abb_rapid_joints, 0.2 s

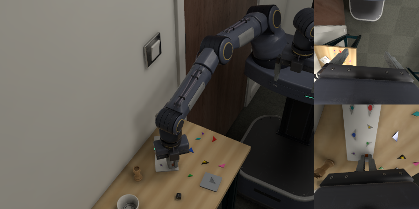R joints 3 78 -5 24 -16 78 -46, 697 -249 17, 0 0 -100, -70 71 0, 10. L joints -48 22 -13 97 -12 74 40, 376 28 261, 0 0 -100, 0 100 0, 110. Torso joints 496. Camera 1375 204 1133, -57 -42 -71, -53 84 -7
T_ROB_R: MoveAbsJ [3.3,77.7,-4.7,23.5,-15.8,77.7,-45.7], vmax, fine, tool0;
T_ROB_R: g_MoveTo 10.1;
T_ROB_L: MoveAbsJ [-47.7,21.9,-12.6,97.1,-12.1,73.6,40.1], vmax, fine, tool0;
T_ROB_L: g_MoveTo 110.0;
Set_torso [495.7];

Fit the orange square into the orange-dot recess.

T_ROB_R: MoveAbsJ [3.3,77.6,-4.7,23.5,-15.8,77.8,-45.7], vmax, fine, tool0;
T_ROB_R: g_MoveTo 24.1;
